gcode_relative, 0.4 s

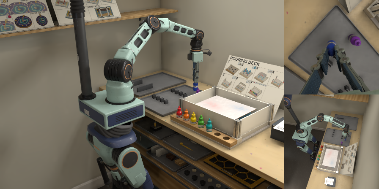R 668 112 983, 1 0 -100, -50 -87 -1, 18. Base. Camera -726 -1227 1647, 55 75 -37, 80 -60 -4

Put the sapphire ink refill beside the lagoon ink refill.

G91 G1 X-37.4 Y-23.1 Z76.6 A0.0 B0.0 C0.0 S9.9
